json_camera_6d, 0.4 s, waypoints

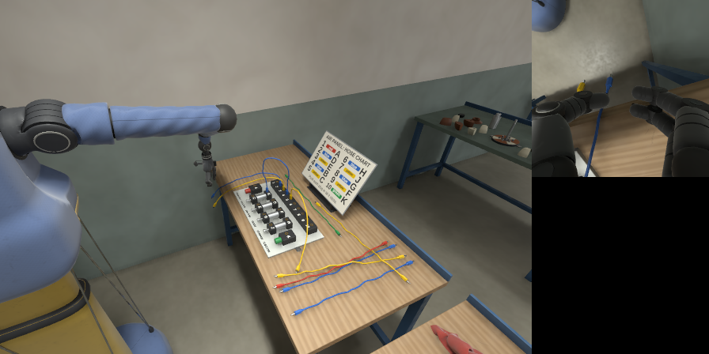R -348 32 1689, 3 83 56, -1 -56 83, 31, tips 0 -28 159, 15 26 160, -15 26 160. Base. Camera 1847, -2 -82 -57
{"arm": {"position": [-0.348, 0.032, 1.689], "rotation": [-1.000, 0.029, 0.005, -0.012, -0.563, 0.826], "gripper": 0.031, "thumb": [0.000, -0.028, 0.159], "index": [0.015, 0.026, 0.160], "middle": [-0.015, 0.026, 0.160]}, "base": [0.000, 0.000, 0.000]}

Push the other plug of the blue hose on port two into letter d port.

{"arm": {"position": [-0.323, 0.001, 1.705], "rotation": [-1.000, 0.027, 0.005, -0.011, -0.561, 0.828], "gripper": 0.031, "thumb": [0.000, -0.027, 0.159], "index": [0.015, 0.026, 0.160], "middle": [-0.015, 0.026, 0.161]}, "base": [0.000, 0.000, 0.000]}
